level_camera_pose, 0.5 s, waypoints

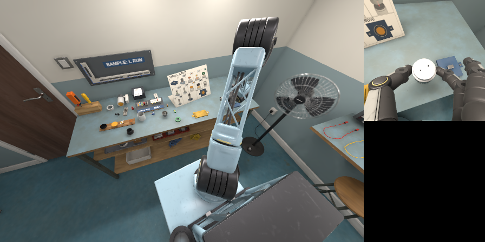R 411 748 836, 2 74 67, 100 -4 1, 53, tips 0 -40 176, 30 101 174, 0 36 178, -30 110 169. Base. Camera 857, 0 79 62, 100 0 0
R603687459502574567600496501053t500500500i500500500m500500500r500500500 B500500500

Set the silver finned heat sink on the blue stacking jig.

R627689469517565574597500478038t500506499m500492499
